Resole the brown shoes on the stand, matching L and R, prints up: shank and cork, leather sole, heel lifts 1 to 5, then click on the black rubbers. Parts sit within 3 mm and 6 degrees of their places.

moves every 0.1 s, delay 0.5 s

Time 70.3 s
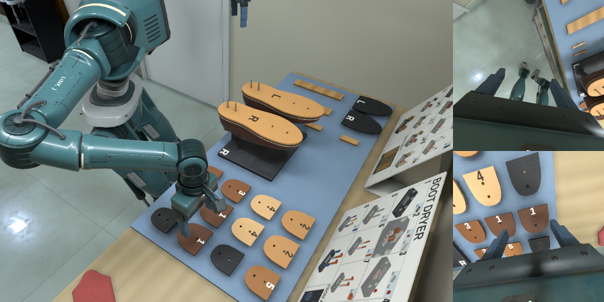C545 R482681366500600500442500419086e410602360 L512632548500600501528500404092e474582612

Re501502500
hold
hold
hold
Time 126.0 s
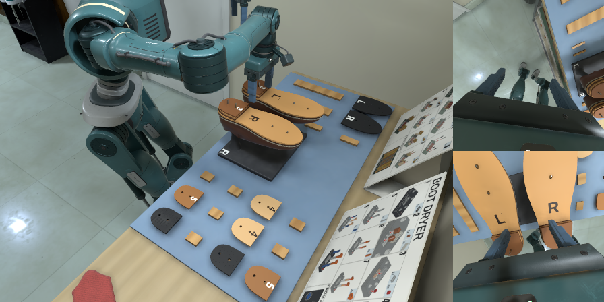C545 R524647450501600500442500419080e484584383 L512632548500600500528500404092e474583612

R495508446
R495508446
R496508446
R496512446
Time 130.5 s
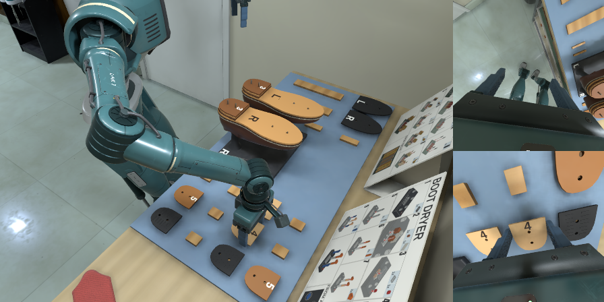C545 R516691368500600500442500419070e450600361 L512632548500600501528501404092e474583612

R495468541
R495472545e508492502 Le500501500
R494475546e512492503
R495477548e515492504
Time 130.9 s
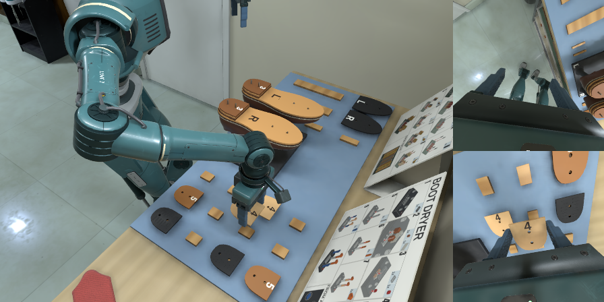C545 R515674377500600500442500419070e444597359 L512632548500600501528501404092e474583612

R494480549e521492507
R495480549e523490508
R495481549e526488511
R494481549 Le499497500
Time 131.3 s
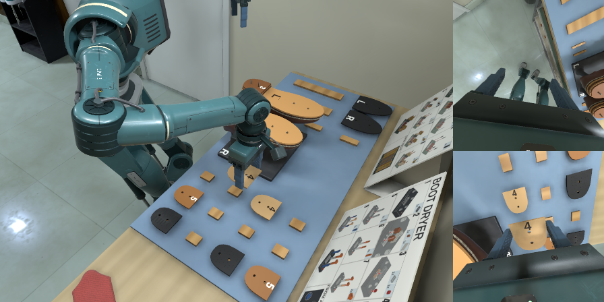C545 R513661395500600499442499419070e447594360 L512632548500600501528501404092e474583612

R494481549500500499500
R495484547
R495488544501499500500
R495492539
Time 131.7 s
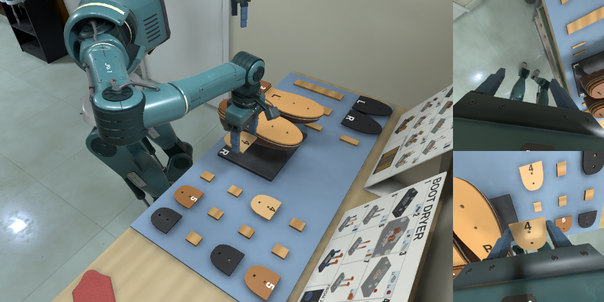C545 R511652417499600500442499419070e458590364 L512632548500600501528501404092e474583612

R496497533
R497503523
R499508513
R500508505
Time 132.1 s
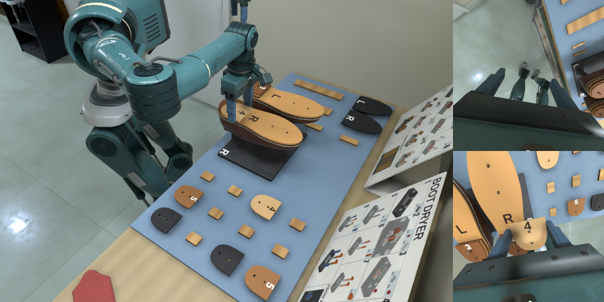C545 R509645438500600499442500419070e472584372 L512632548500600501528501404092e474582612

R500505501
R500503500
hold
hold
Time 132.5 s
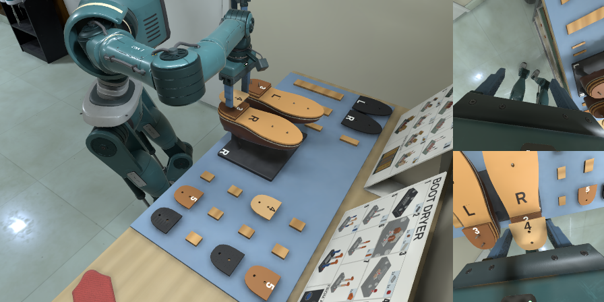C545 R508646448500600500442500418070e480583378 L512632548500600501528501404092e474582612

hold
hold
hold
R501505499
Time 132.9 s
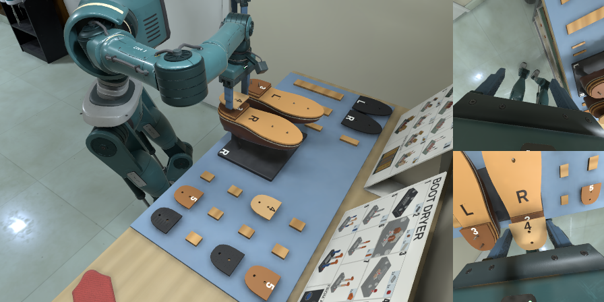C545 R508647449500600500442500418070e480584379 L512632548500600501528500404092e474582612

R501510499500501500500
R500511500
R500510500
R500508500
R500504500
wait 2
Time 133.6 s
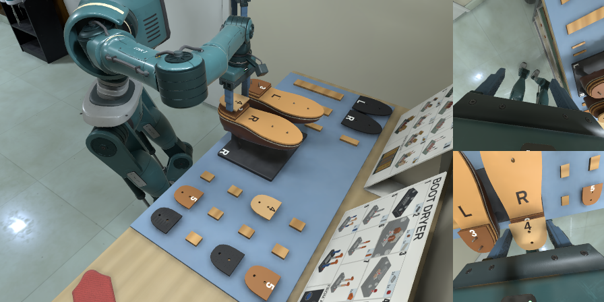C545 R508650448500600500442500419070e480585379 L512632548500600501528501404092e474582612

hold
hold
hold
R500500500499500499510
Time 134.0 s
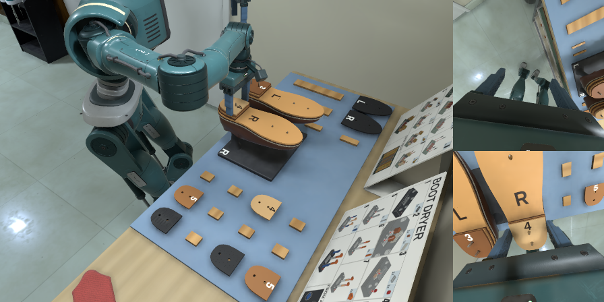C545 R508653448500600500442500419070e481586379 L512632548500600501528500404092e474582612

hold
R500500500500500500500
hold
R501494499
R501484498
R503478491
R507479479
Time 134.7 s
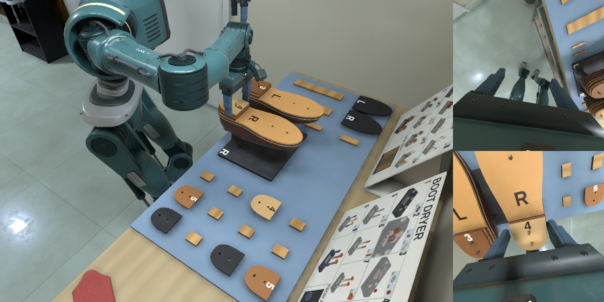C545 R508653448500600499441500419080e481586379 L512632548500600501528500404092e474582612

R512486466
R516495456
R518503451e473505480
R519509449
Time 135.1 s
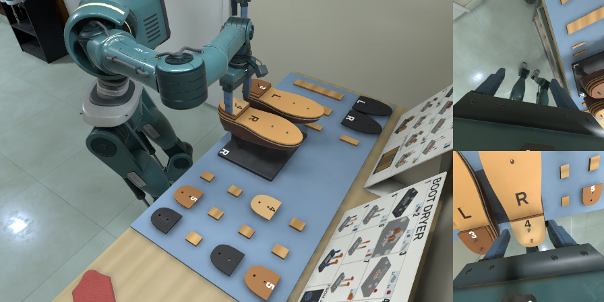C545 R509647447500600500441500419080e479584377 L512632548500600501528500404092e474582612

R519512450
R518516451
R518521453500500500500
R518526455
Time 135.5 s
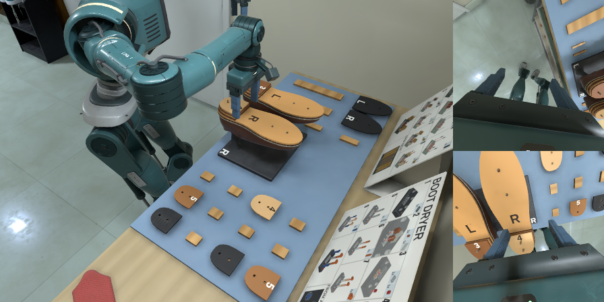C545 R515644429500600500441500419080e468586369 L512632548500600501528500404092e474582612

R516533459
R513539465
R510542472e504508502
R508543480
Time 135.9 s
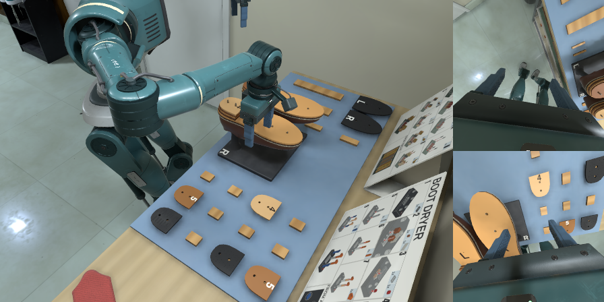C545 R522651407500600500441500419080e460590364 L512632548500600501528500404092e474582612

R506541488
R503536494
R501527497
R501519499500500500500
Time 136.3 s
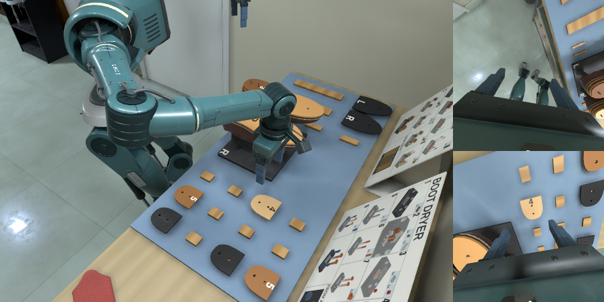C545 R528667391500600500441500419080e459594364 L512632548500600501528500404092e474582612

R501512500
R500507500
hold
hold
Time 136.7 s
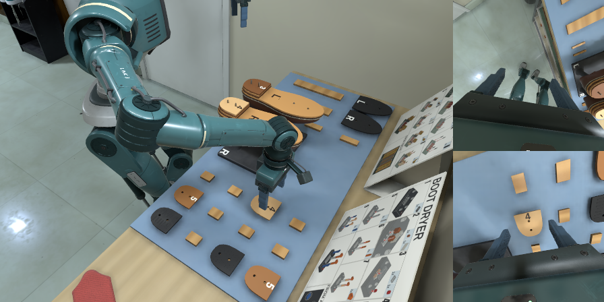C545 R529683387500600500442500419080e463599366 L512632548500600501528500404092e474582612

hold
hold
hold
hold
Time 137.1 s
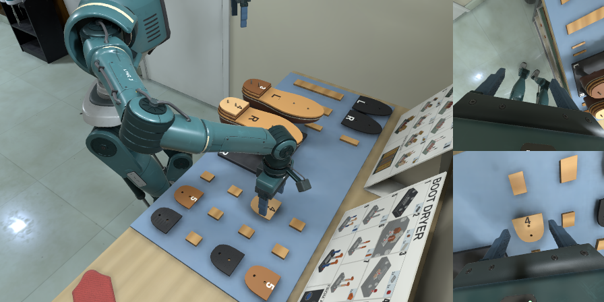C545 R529687387500600500442500419080e464600366 L512632548500600501528500404092e474582612

R500507501
R500513501
R500515501
R500513501
R500510500
R500507500
hold
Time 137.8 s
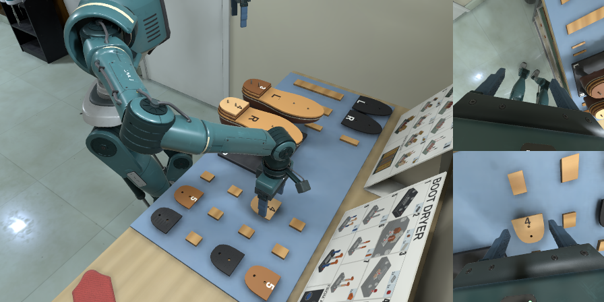C545 R529689387500600500441500419080e464601367 L512632548500600501528500404092e474582612

hold
R500500500
hold
hold
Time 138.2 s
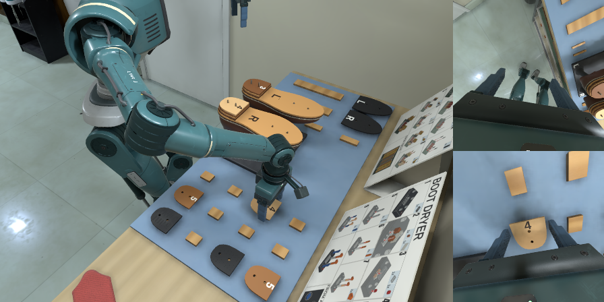C545 R529694388500600500442500419080e466603367 L512632548500600501528500404092e474582612

R500500500500499501483
hold
R501500500500500500500
R500500500
hold
R500500500500500500492
R500495500
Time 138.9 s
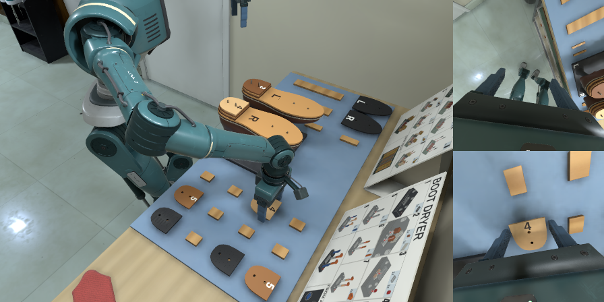C545 R529694388499600500442500418076e466603368 L512632548500600501528500404092e474582612

R500485500
R500473500
R500462500
R499454502e491483494
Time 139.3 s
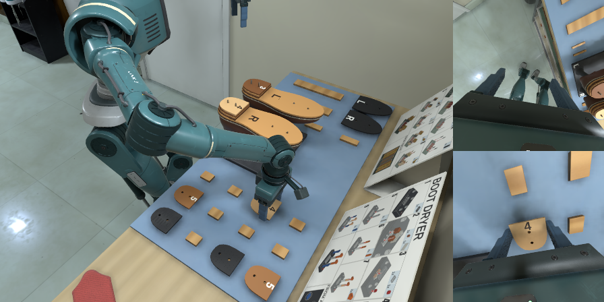C545 R529694388500600500442500419070e466603368 L512632548500600501528500404092e474582612

R499450504e491482495 Le500500500
R499451509
R499452516
R499456524
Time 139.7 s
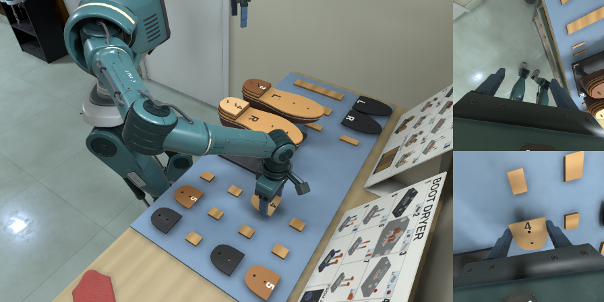C545 R529686388500600500442500419070e463599366 L512632548500600501528501404092e474582612

R498460533
R498469540
R498478545e519488512
R498485549e521488514
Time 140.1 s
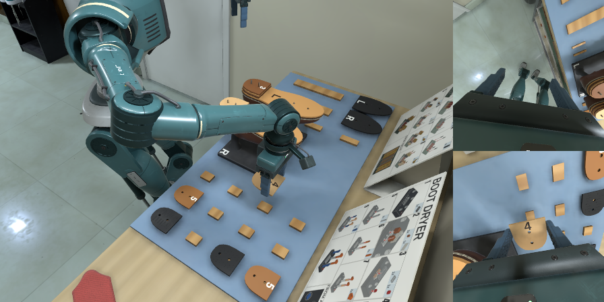C545 R529664391500600500442500419070e460593364 L512632548500600501528501404092e474582612

R498492551e524491517
R498497551
R498499552
R498500552
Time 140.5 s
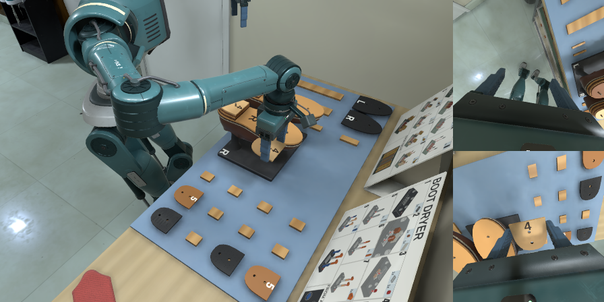C545 R529649406500600500442500419070e465588367 L512632548500600501528501404092e474582612

R498500552
R498500551e526494530
R498500552e525493533
R498500550
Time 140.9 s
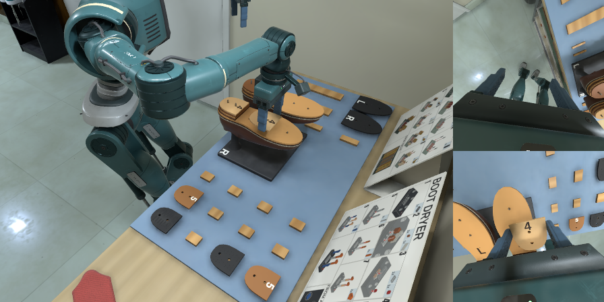C545 R528645428499600500442499419070e477585376 L512632548500600501528501404092e474582612

R498500545
R498501538
R498502532
R499502524
